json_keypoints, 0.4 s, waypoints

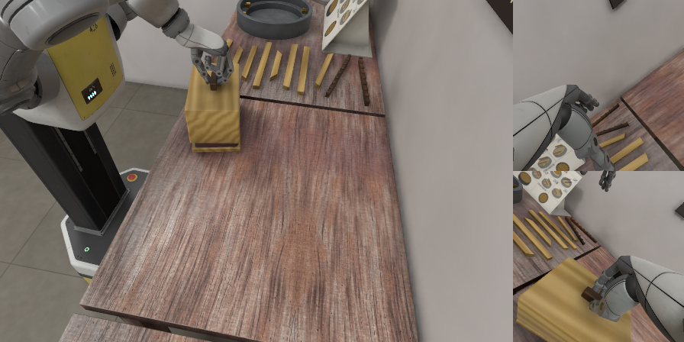R 440 33 159, 3 1 -100, 95 30 4, 11, tips 16 37 134, 25 65 135, 6 64 135, -11 46 60. L 623 282 306, 3 0 -100, -100 0 -3, 104, tips 9 10 133, 25 -112 135, 6 -113 135, -11 -113 131. Camera 682 -624 608, -12 64 -76, 98 22 3
{"right": {"points": [435.5, 31.8, 279.4, 424.9, 28.3, 158.9, 454.4, 37.5, 160.0], "thumb": [16.4, 37.4, 133.7], "index": [25.0, 65.0, 135.3], "middle": [5.7, 64.1, 135.2], "ring": [-10.7, 46.1, 60.3]}, "left": {"points": [619.4, 281.6, 426.3, 560.8, 281.5, 304.7, 684.5, 281.5, 308.0], "thumb": [8.8, 10.0, 133.1], "index": [24.9, -112.4, 134.9], "middle": [6.5, -112.6, 135.3], "ring": [-11.3, -113.2, 131.3]}}

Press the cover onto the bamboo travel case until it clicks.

{"right": {"points": [435.3, 31.6, 264.1, 430.0, 29.7, 143.8, 449.0, 35.6, 144.6], "thumb": [15.4, 62.4, 123.7], "index": [23.8, 52.4, 130.5], "middle": [5.6, 49.4, 128.2], "ring": [-10.7, 45.8, 60.1]}, "left": {"points": [619.6, 281.2, 426.3, 560.9, 281.2, 304.7, 684.6, 281.1, 308.0]}}
